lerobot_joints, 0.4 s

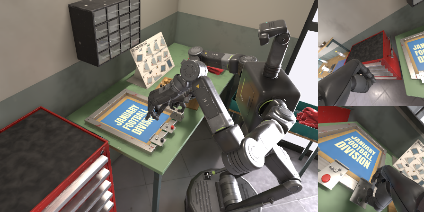R joints 81 42 -98 131 41 -102 118, 390 -165 76, 0 0 -100, 87 -49 0, 7, tips 17 31 107, 18 63 108, 6 43 74, -10 41 65, -22 40 59. L joints 104 50 -62 99 75 -100 44, 502 255 401, 0 0 -100, -100 0 0, 0, tips 13 -48 121, 21 -45 123, 5 -51 125, -12 -51 122, -28 -88 110. Torso joints 285. Base. Camera 515 948 975, -1 -79 -61, -100 -2 5
{"right_j1.pos": 81.2, "right_j2.pos": 42.0, "right_j3.pos": -98.4, "right_j4.pos": 131.1, "right_j5.pos": 40.7, "right_j6.pos": -102.1, "right_j7.pos": 117.9, "right_grip.pos": 7, "right_thumb_x.pos": 17.2, "right_thumb_y.pos": 30.8, "right_thumb_z.pos": 106.6, "right_index_x.pos": 17.7, "right_index_y.pos": 63.0, "right_index_z.pos": 107.8, "right_middle_x.pos": 6.0, "right_middle_y.pos": 43.0, "right_middle_z.pos": 73.7, "right_ring_x.pos": -9.8, "right_ring_y.pos": 40.7, "right_ring_z.pos": 65.5, "right_little_x.pos": -21.5, "right_little_y.pos": 39.7, "right_little_z.pos": 58.8, "left_j1.pos": 104.4, "left_j2.pos": 49.7, "left_j3.pos": -61.9, "left_j4.pos": 98.6, "left_j5.pos": 75.0, "left_j6.pos": -100.3, "left_j7.pos": 43.7, "left_grip.pos": 0, "left_thumb_x.pos": 12.7, "left_thumb_y.pos": -48.2, "left_thumb_z.pos": 121.4, "left_index_x.pos": 20.9, "left_index_y.pos": -45.4, "left_index_z.pos": 123.4, "left_middle_x.pos": 5.2, "left_middle_y.pos": -50.6, "left_middle_z.pos": 125.1, "left_ring_x.pos": -12.1, "left_ring_y.pos": -50.7, "left_ring_z.pos": 121.7, "left_little_x.pos": -27.6, "left_little_y.pos": -88.1, "left_little_z.pos": 109.6, "t1.pos": 285.0, "forward.pos": 0.0, "left.pos": 0.0, "turn_left.pos": 0.0}

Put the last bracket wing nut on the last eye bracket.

{"right_j1.pos": 81.9, "right_j2.pos": 42.1, "right_j3.pos": -97.4, "right_j4.pos": 131.5, "right_j5.pos": 41.9, "right_j6.pos": -102.8, "right_j7.pos": 117.5, "right_grip.pos": 7, "right_thumb_x.pos": 17.3, "right_thumb_y.pos": 30.6, "right_thumb_z.pos": 106.7, "right_index_x.pos": 17.7, "right_index_y.pos": 62.6, "right_index_z.pos": 107.7, "right_middle_x.pos": 5.8, "right_middle_y.pos": 43.2, "right_middle_z.pos": 74.2, "right_ring_x.pos": -9.8, "right_ring_y.pos": 40.7, "right_ring_z.pos": 65.6, "right_little_x.pos": -21.4, "right_little_y.pos": 39.2, "right_little_z.pos": 59.2, "left_j1.pos": 104.4, "left_j2.pos": 49.7, "left_j3.pos": -61.9, "left_j4.pos": 98.6, "left_j5.pos": 75.0, "left_j6.pos": -100.3, "left_j7.pos": 43.7, "left_grip.pos": 1, "left_thumb_x.pos": 21.1, "left_thumb_y.pos": -82.4, "left_thumb_z.pos": 98.2, "left_index_x.pos": 19.0, "left_index_y.pos": -27.4, "left_index_z.pos": 113.1, "left_middle_x.pos": 4.9, "left_middle_y.pos": -38.3, "left_middle_z.pos": 118.3, "left_ring_x.pos": -12.2, "left_ring_y.pos": -51.2, "left_ring_z.pos": 121.8, "left_little_x.pos": -27.5, "left_little_y.pos": -87.5, "left_little_z.pos": 110.1, "t1.pos": 285.0, "forward.pos": 0.0, "left.pos": 0.0, "turn_left.pos": 0.0}
